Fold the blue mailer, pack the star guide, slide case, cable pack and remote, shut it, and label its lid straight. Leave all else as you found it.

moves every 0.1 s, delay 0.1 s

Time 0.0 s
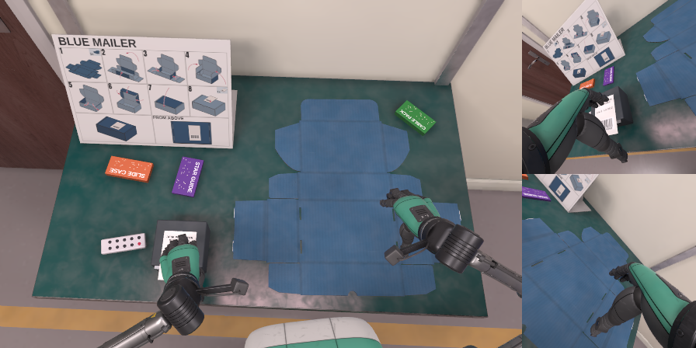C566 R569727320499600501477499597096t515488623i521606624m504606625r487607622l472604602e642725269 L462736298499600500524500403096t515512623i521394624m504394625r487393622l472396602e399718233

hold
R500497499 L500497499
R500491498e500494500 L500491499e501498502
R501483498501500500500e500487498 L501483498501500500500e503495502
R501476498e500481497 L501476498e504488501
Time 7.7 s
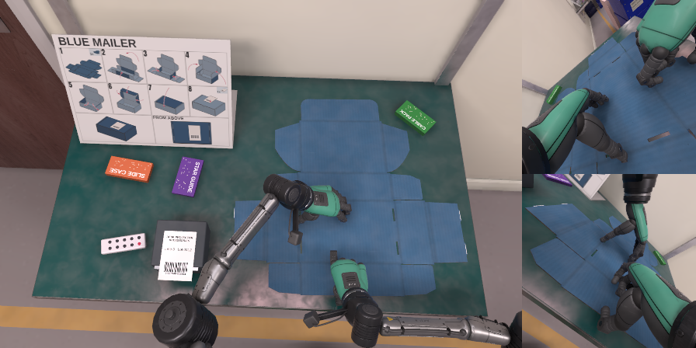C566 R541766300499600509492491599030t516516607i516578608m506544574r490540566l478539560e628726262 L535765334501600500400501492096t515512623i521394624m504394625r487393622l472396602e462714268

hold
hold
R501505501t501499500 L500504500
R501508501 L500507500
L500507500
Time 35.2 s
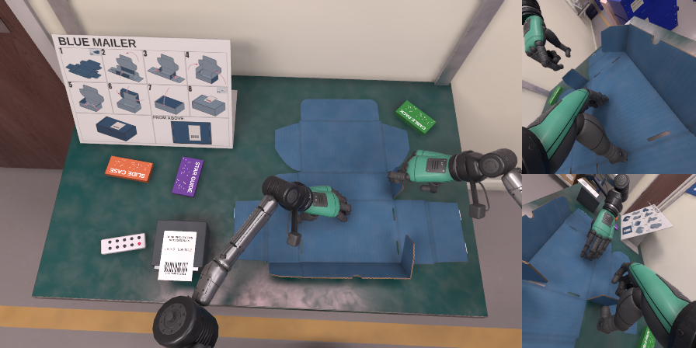C566 R587741349494599509403492523031t516516607i516579607m506544574r490540566l478539560e647698267 L535765334502600502400502493096t515511622i521394624m504394625r487393622l472396602e462715268

R549524476496494501500
R547526477497493501500
R543531478497493500500
R537534482497495500500
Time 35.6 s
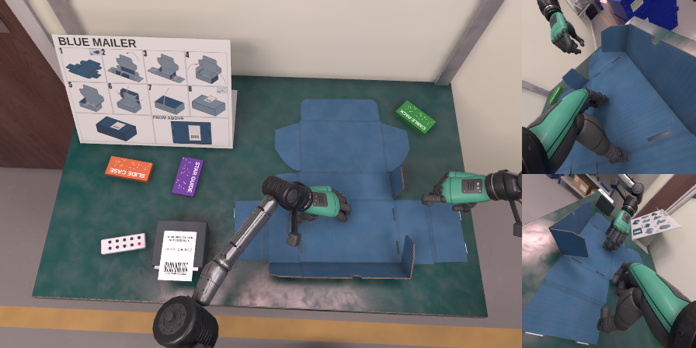C566 R607749338492600504402491515031t516516607i516579607m506544574r490540566l478539560e657700257 L535765334502600502400502493096t515511622i521394624m504394625r487393622l472396602e462715268

R528536488497496500500
R515535494
R505527499
R501515502
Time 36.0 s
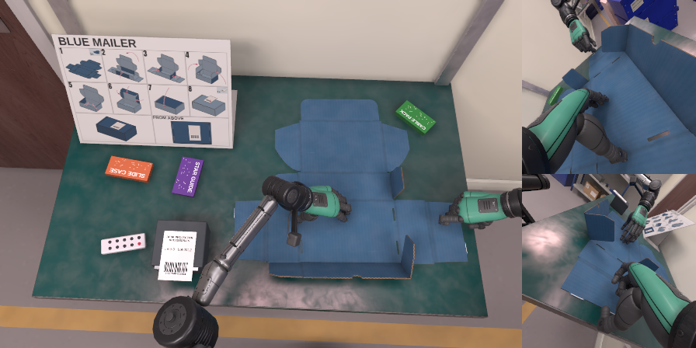C566 R618763332491600501401491509031t516516607i516579607m506544574r490540566l478539560e659704253 L535765334502600502400502493096t515511622i521394624m504394625r487393622l472396602e462715268

hold
R500502502
hold
hold
hold
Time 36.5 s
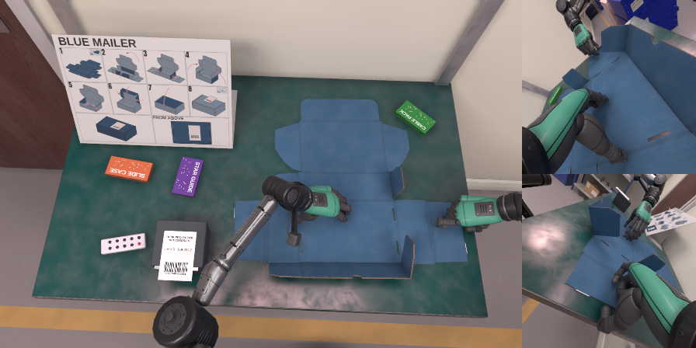C566 R619766332492600501401492509031t516516607i516579607m506544574r490540566l478539560e658705253 L535765334502600502400502493096t515511622i521394624m504394625r487393622l472396602e462715268

hold
Lt499497501
Lm498498502
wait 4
Lm497497500
R497505502
R494508502
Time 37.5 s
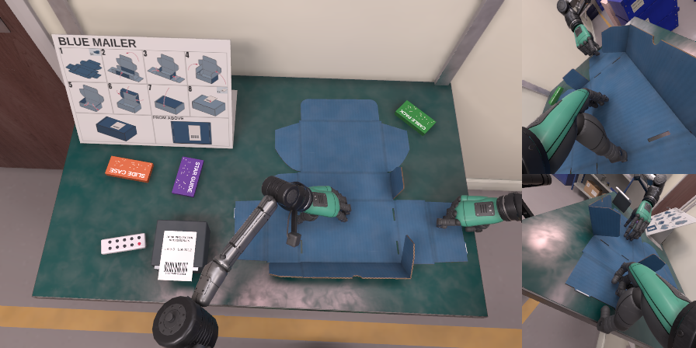C566 R619766332492600501401492509031t516516607i516579607m506544574r490540566l478539560e658705253 L535765334503600502400503492096t515511622i521394624m504394626r487393622l472396602e462715268

R489508502
R485508502e498500503
R483508502 Lt500497500
R482508501 Lm499497500
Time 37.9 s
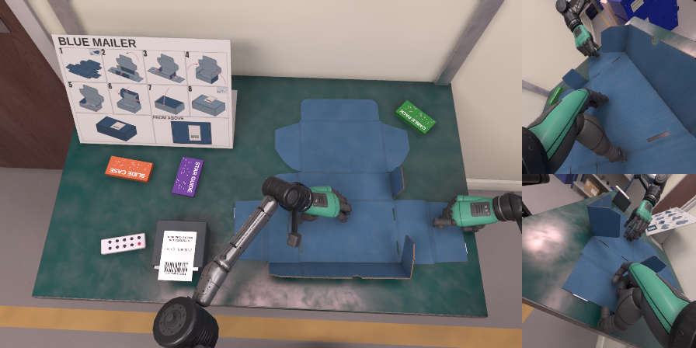C566 R616766332493600502401492510032t516515607i516579607m506544574r490540566l478539560e658705254 L536765334502600502400503493096t514511622i521394624m503394625r487393622l472396602e462715268

R483507501t500503499 Lt501496501m499496501
R485505501 Lt501496501
R487500501t501507498
R487494501t501509497
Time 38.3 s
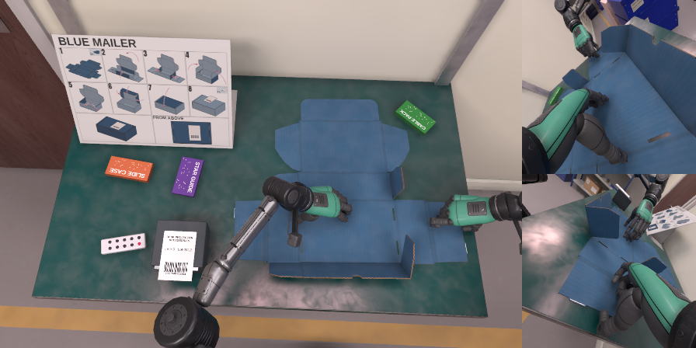C566 R615766332494600502401493510037t515510608i516579607m506544574r490540566l478539560e658704254 L536765334503600502400503493096t515513622i521394624m504395625r487393622l472396602e462715268

R485486502t501511496 Lm498495501
R482479502t501512494 Lm498494501
R477477501t500514493
R475481501t500515492 Lm498494500
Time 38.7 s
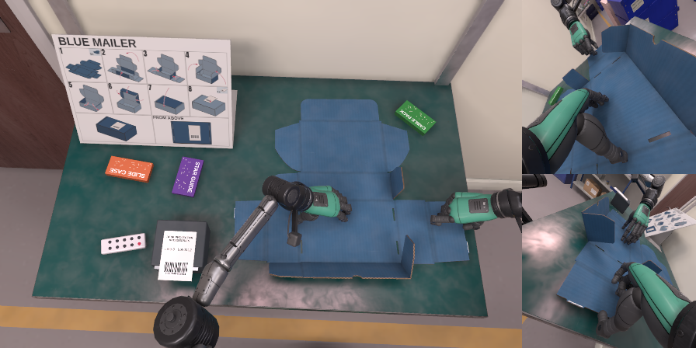C566 R614762332493600501401493510038t516508610i516579607m506544574r490540566l478539560e659703254 L536765335503600502400503493096t516512622i521394624m504395625r487393622l472396602e462715268

R485497501t499516491
R498516501
R510532500 Lm498494500
R512537501
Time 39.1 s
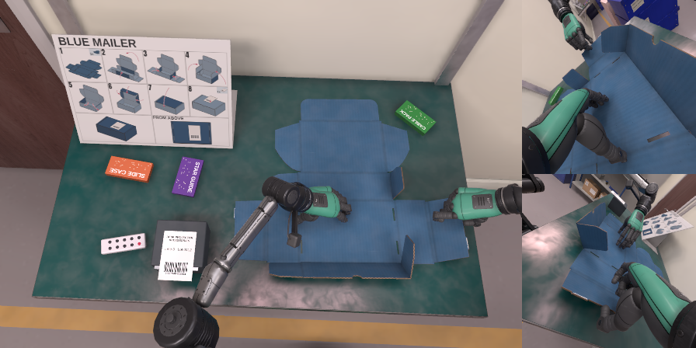C566 R613754332494600502401493510030t517517606i516579607m506544574r490540566l478539560e660701253 L536765334502600502400503492096t514512622i521394624m504394625r487393622l472396602e462715268

R505527501t499504496
R498512502t499502497
Rt499500498 Lm498494500
R494502502t498498499
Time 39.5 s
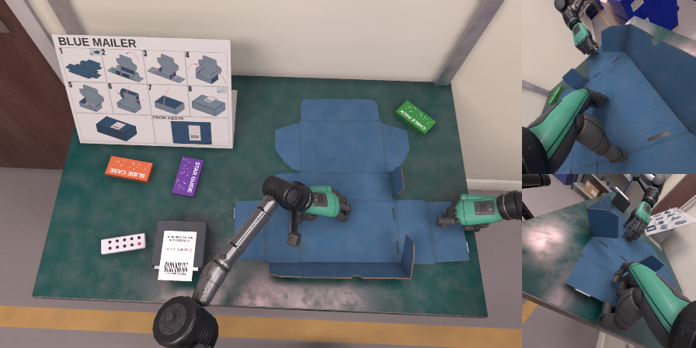C566 R618765332492600501401492510024t517522604i516579607m506544574r490540566l478539560e659704253 L535765334502600502400502492096t515511622i521394624m504393625r487393622l472396602e462715268

Rt498497500
Rt498496500
Rt498496500 Lm498495500
hold
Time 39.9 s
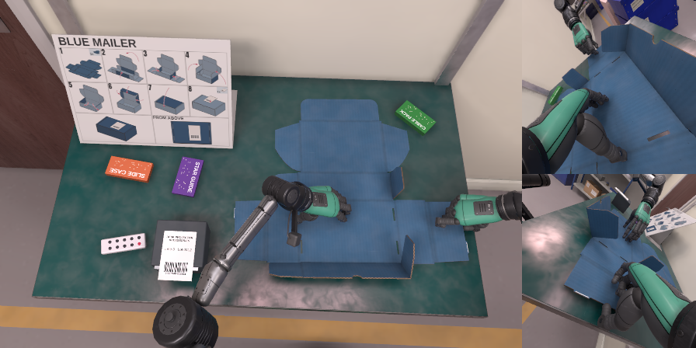C566 R617765332492600501401492510027t516520605i516579607m506544574r490540566l478539560e658704253 L535765334502600502400502492096t515511622i521394624m504393625r487393622l472396602e462715268

Rt499497499
Rt500497499 Lm498496501
hold
R500503502t500497499
R499508502t501497499
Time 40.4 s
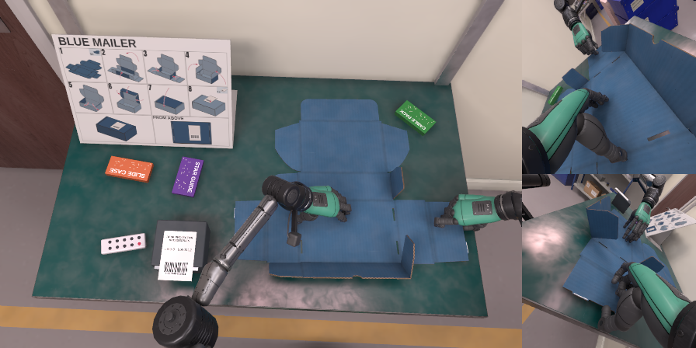C566 R617765332492600501401492509030t515517606i516579607m506544574r490540566l478539560e658705253 L535765334502600502400502492096t515511622i521394624m504393625r487393622l472396602e462715268

R498513502
R495511502t501497499
R491507501e499499502
R488507501
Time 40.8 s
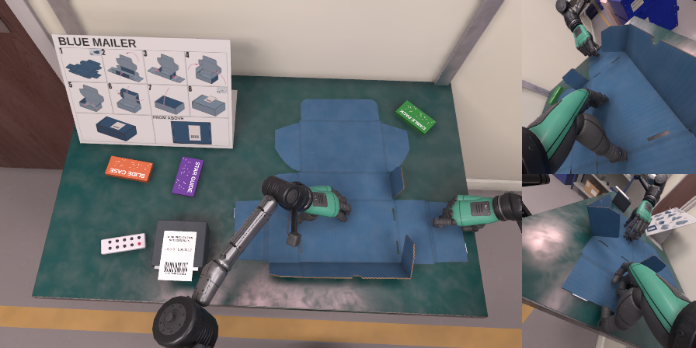C566 R616766332492600502401492510031t515515607i516579607m506544574r490540566l478539560e658705254 L535765334502600502400502493096t515511622i521394624m504393625r487393622l472396602e462715268

R486505501 Lm498496500
R485495501t501501498
R482481502t502503498
R477464503t502506497 Lt501496501
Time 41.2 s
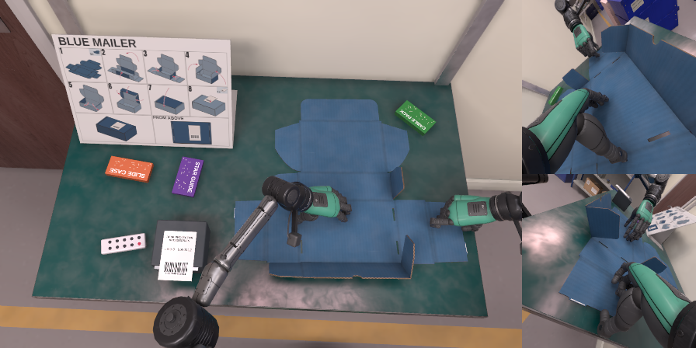C566 R614765332493600501401493510037t514510608i516579607m506544574r490540566l478539560e658704254 L536765334502600502400502493096t515512622i521394624m504394625r487393622l472396602e462715268

R472456502t502509496
R469464501t501511495 Lm497494501
R471476501t501510495
R476483502t500506496
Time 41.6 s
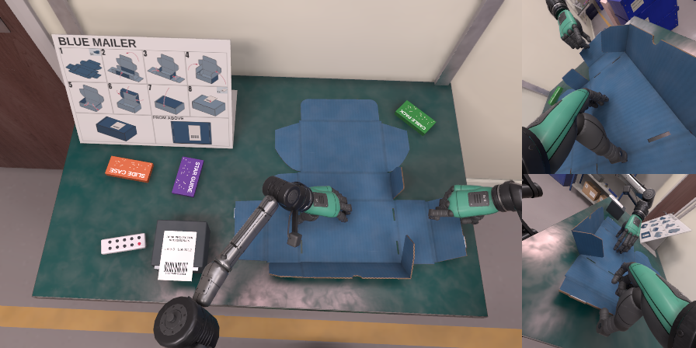C566 R607749332492600502401492509032t516515607i516579607m506544574r490540566l478539560e659700255 L536765334502600502400502493096t515512622i521394624m504394625r487393622l472396602e462715268

R479481503t499500499e498492506
R476482503t499496501
R472485503t499494502 Lm497496500
R469487503
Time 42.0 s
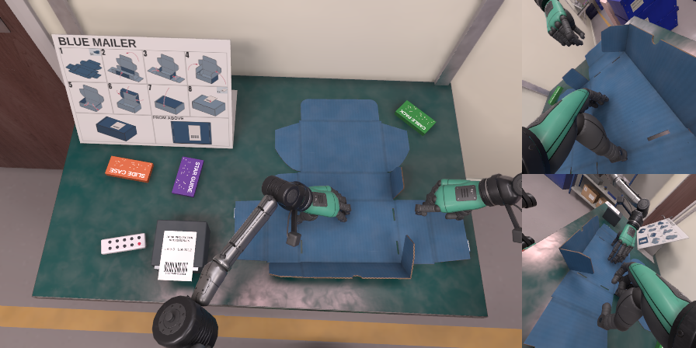C566 R597742332492600501401492509027t516520605i516579607m506544574r490540566l478539560e658697258 L535765334502600502400502493096t515510623i521394624m504393625r487393622l472396602e462715268

R469489503
R470493502
R471498502 Lm497496500
R471501503
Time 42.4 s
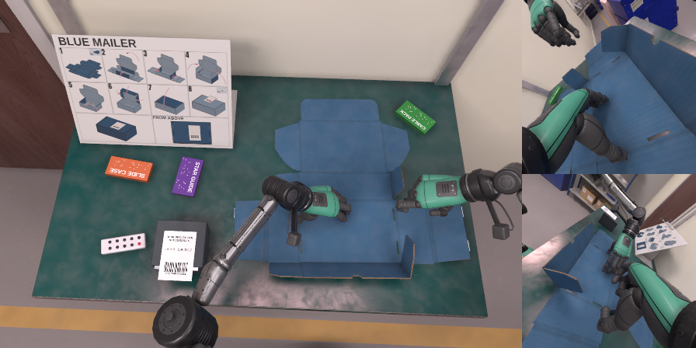C566 R584737332492600501401492509031t516516607i516579607m506544574r490540566l478539560e654697262 L535765334502600502400502493096t515511622i521394624m504393625r487393622l472396602e462715268

R474498503
R484485503e494492507
R494472503e500486504
R500467503 Lm497496501
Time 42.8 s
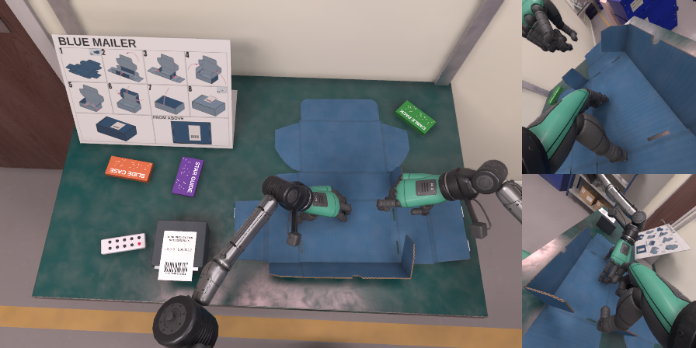C566 R574734332492600501401492509031t516516607i516579607m506544574r490540566l478539560e650697266 L535765334502600502400502493096t516511622i521394624m504393625r487393622l472396602e462715268

R501473502
R501484503
hold
Lt500497500
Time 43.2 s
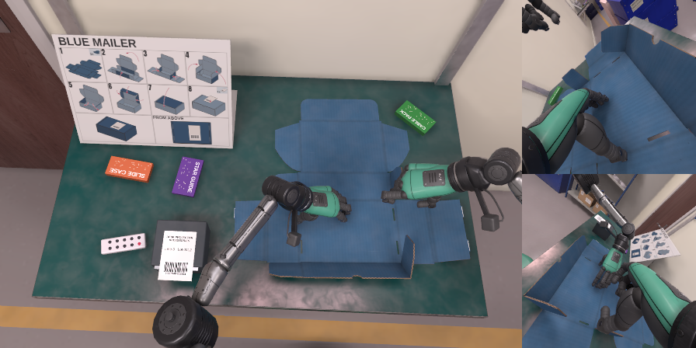C566 R574723332492600501401492509031t516516607i516579607m506544574r490540566l478539560e650692267 L535765334502600502400502493096t515511622i521394624m504393625r487393622l472396602e462715268

Lm497496500
hold
Lt500497501
Lm498497501
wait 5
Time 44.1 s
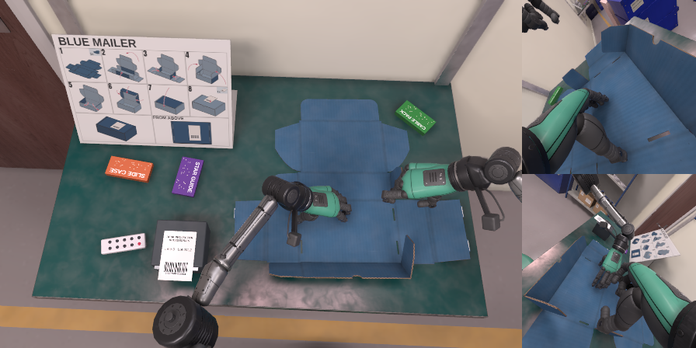C566 R574723332492600501401492509031t516516607i516579607m506544574r490540566l478539560e650692267 L535765334502600502400502493096t515511622i521394624m504393625r487393622l472396602e462715268

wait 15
Lm497496500
Rt500500501i500501502
Rt501496508i500506510m500500511r500500503
Rt503487515i502517517m499509532r499501525l502496512
Rt499478515i503522514m498537547r497527551l499510538
Rt500477508i504516507m498560538r495555551l495542547
Rt499485502i504507501m499553519r498564530l491566529
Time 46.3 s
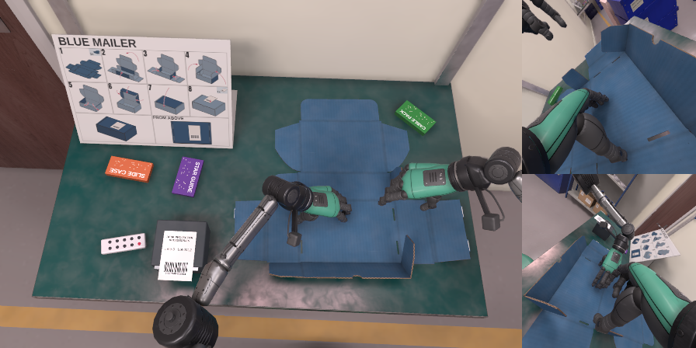C566 R574723332492600501401492509067t517499623i518600625m504563616r489549605l480539586e650692267 L535765334502600502400502493096t515511622i521394624m504393625r487393622l472396602e462715268

Rt499494499i503504499l494556506
Rt498497499m500511499r502517498l499524496
Rm500503500r501506498l500508496 Lm498497501
Rt499505501i500496501m500498500r500501499l500499501
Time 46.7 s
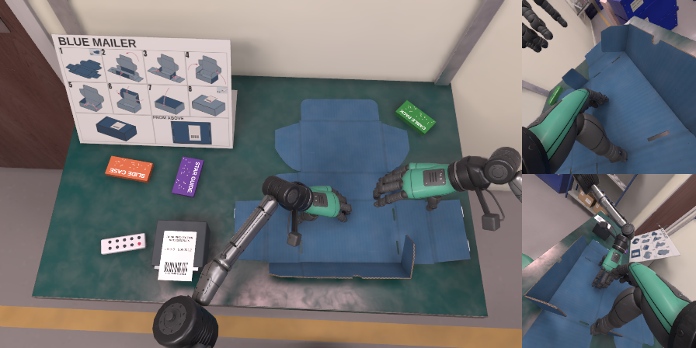C566 R574723332492600501401492509096t515489623i521605624m504606625r487604622l472600605e650692267 L535765334502600502400502493096t515511622i521394624m504393625r487393622l472396602e462715268

R506504502501501502500t500513501i500488501m500491500r500494500l500495502
R514508501501502505500t500517501i500483501m500488500r500488500l500490504
R521511501502502508500t500514500i500486500m500488500r500488500l500493503
R524513501503502509500t500513500i500487500m500488500r500488500l500493502
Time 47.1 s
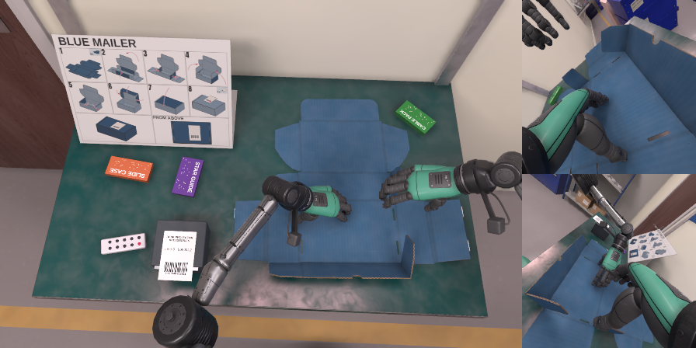C566 R577724332487599502401487511077t515502624i521591625m504596625r488596622l472593607e652693265 L535765334502600502400502493096t515511622i521394624m504393625r487393622l472396602e462715268

R526514500503502510500t500513500i500487500m500488500r500488500l500490501
R528515499503502511500t500513500i500487500m500488500r500488500l500486501
R530515500503502511500t500511500i500488500m500488500r500488500l500487500
R530516500503502511500t500509500i500489500m500488500r500488500l500488500e515506476
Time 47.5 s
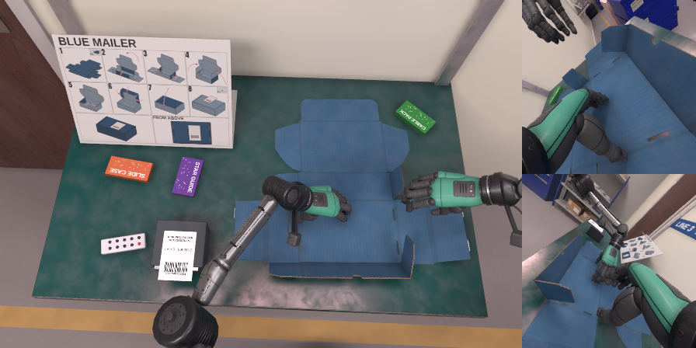C566 R588729331473596508405472512047t515517624i521576625m504582625r488582621l472580609e659698255 L535765334502600502400502493096t515511622i521394624m504393625r487393622l472396602e462715268

R530516500503502511500t500508500i500496500m500488500r500488500l500495500
R530516499503503511500t500503500i500496500m500495500r500493500l500495500
R530517499503503511500t500502500m500495500r500495500l500497500
R530517500503503511500t500502500m500497500r500497500
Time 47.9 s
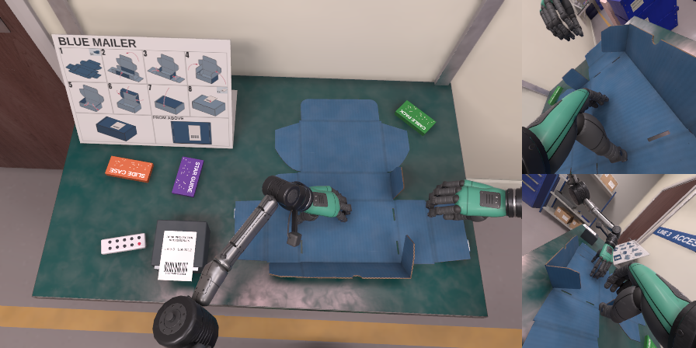C566 R598734330461591514410459513030t515525624i521569625m504570625r488570622l472572609e665701246 L535765334502600502400502493096t515511622i521394624m504393625r487393622l472396602e462715268

R530517500503502511500m500498500
R529517499503502511500t500499500m500499500
R529516499503502512500t500502500i500499500m500499500
R529516500503503512500t501509498i500495499m500497499
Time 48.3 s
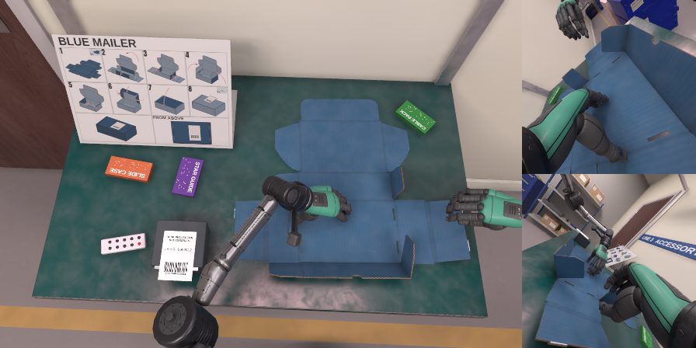C566 R611740329446582521419443514027t515526624i521567625m504567625r488567622l472569609e667704239 L535765334502600502400502493096t515511622i521394624m504393625r487393622l472396602e462715268

R527519500503503511500t501500500i500501500m500499500e494519493
R524522499503502511500t500499500i500501500e490523496
R518526499502501508500e487523500
R511528501e487520503
